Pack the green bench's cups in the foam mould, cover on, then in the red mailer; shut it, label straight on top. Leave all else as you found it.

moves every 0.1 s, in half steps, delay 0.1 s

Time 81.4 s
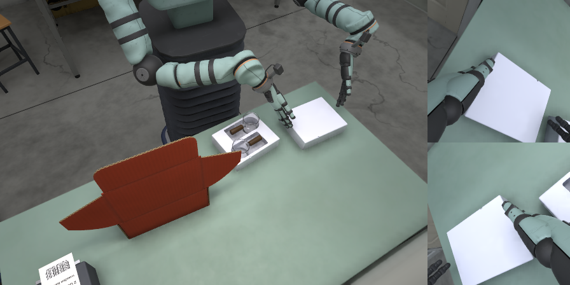C555 R561669407588529537499581441025t547587563i522621582m503629586e450648420 L587669419416528453453419536025t547413563i523379581m504372586e580646516

R508522506 L487522495
R510508507 L485508495
R508502506t499500500e510492494 L487500495e490506493
R506498505i500497503e508490488 L488498496
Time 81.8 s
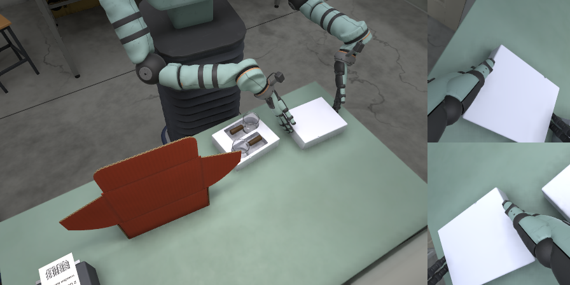C555 R563674408588529537498580441026t548587562i522621581m503629585e452647421 L584674418416529453453420536026t547413563i523379581m504371585e577648515

R504496505i500497503e506494492
Ri500498502m501499502e504498497
Ri500499501 Li500502503
Lm500502503
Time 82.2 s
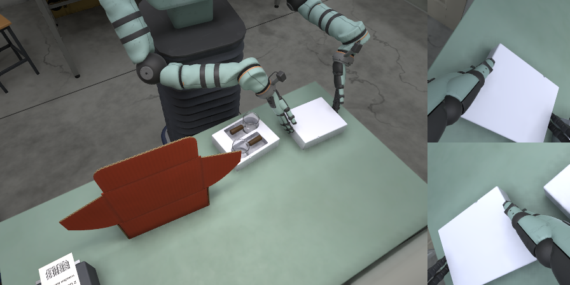C555 R564674408588530536498580440026t546587562i522622580m504630584e453647420 L584674418417529453452420535027t547413563i523378579m504370584e577648515

Ri500498502m500497503 Li500502502
Rm500496504 Lm500503503
R499494502i500497503m500497503 L494494499i500502502
R495478502 L489478499
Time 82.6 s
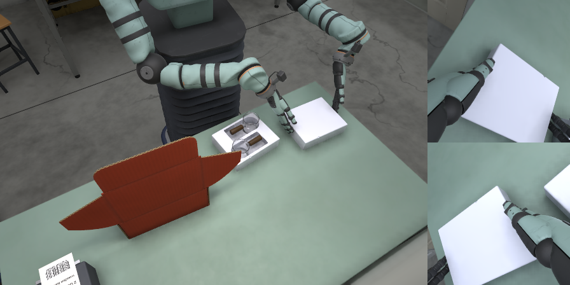C555 R564674408588530536497580440026t546587562i523622579m504630584e453647420 L584674418417530453451420535026t547413563i523379581m504371585e577648515

R491456500 L484458496501500503500i500502502
R483436498 L476438494i500501501m500502503
R471428494501496498500i500497503m500497504 L463428493499500502500i500501500e518488500
R454434488501494498500e466494469 L446434486499498502500i500501500e507496495
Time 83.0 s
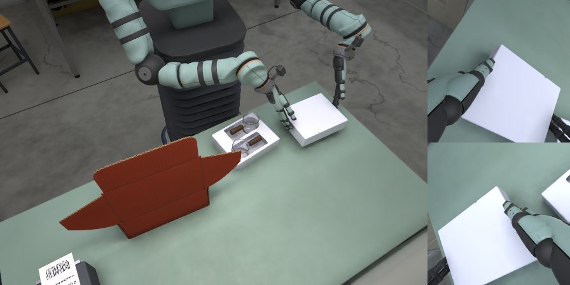C555 R561665407588530536497580440026t546587562i522621580m503630584e450646418 L581665417418530452451420534025t547413563i522380582m504371586e581645516

R437446479502492496500i500497504m501496504e448496465 L427448481498498504500i500501500m500501502e499504488
R421460474502492496500e433498468 L412460475498496504500i501501499e488512483
R412470471501490498500i501497504 L402470472498496504500i501501499m500503503e477520475
R409478472501490498500 L397478472499496502500i501500498m500505505e469526468
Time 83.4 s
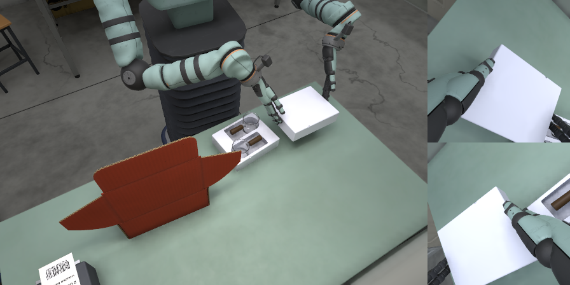C555 R546655402587530539499580440026t547587562i522621580m504629585e436645411 L566655413420530449450420532025t547413563i522380582m504371586e579647512

R409486472502490496500m500496504 L397486472499494502500i501500497m500501500e462528465
R411492473502490496500i500496504 L399492473498494504500i501499496m500500499e454530463
R413496473501488498500m500496505 L401496474498496504500i501498495m500500499e446532461
R413502473501490498500m500497504 L401500474496496503500i501498495m500501499
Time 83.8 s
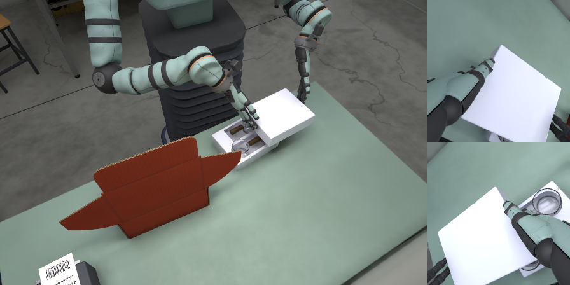C555 R526653395585530544503580440025t547587562i523620582m504629585e418643408 L545654407423530444448420529025t547413563i522379579m503371586e569654505

R415504473504490497500i500497504m500497504 L405502474496496503500i500499500m501501500
R429504480i500498503 L421502480499496502500i500499500m502502500
R449502485501494498500 L438500484499496502500i500502505m502505503
R474500494e478498507 L466498492i500501503m502504502
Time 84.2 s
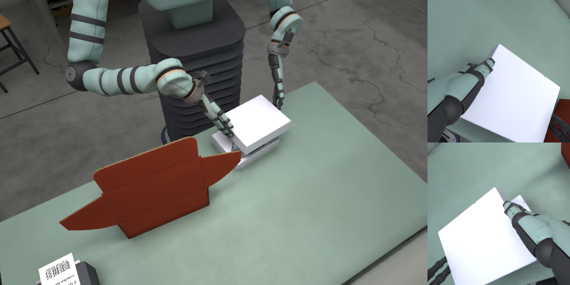C555 R509655389583530548506581441024t547587562i523620582m504628587e403640409 L528655402425530441447420527028t547413563i523377577m503369583e557658499

R493496501501496498500i500497503e495502506 Li499502503m502503501
R502496505m500497502 L497498501i499503503m502503502
Rm501498502 Li499502503
Ri500498501 Li499503504m502503504
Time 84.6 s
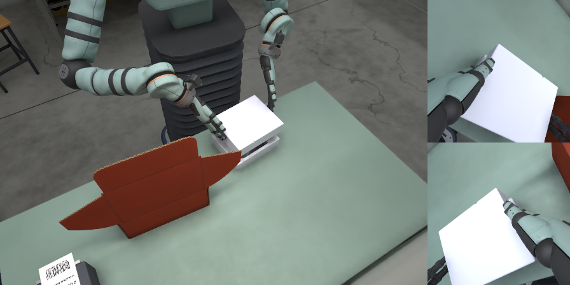C555 R507655388582530549506580441024t547587562i523619583m503627587e403640410 L525655401425530440447420527027t547413563i523377578m503371582e556658498

Ri500499501m501498502 Li499504505
Rm501499502 Lm502503505
Rm501498502 Li499504505
hold
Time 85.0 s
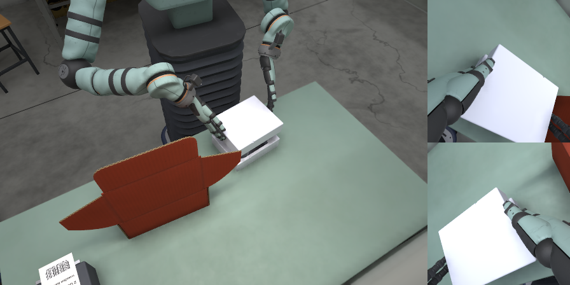C555 R507655388582530549506580441025t547587562i523621581m504629585e403640410 L525655401426530440447420527026t547413563i523378580m504371584e556658498

Rm500499501 Li499503503m502504505
Rm500498502 Li499504504m502505505
Lm502504504
Rm500497503 Lm502504504
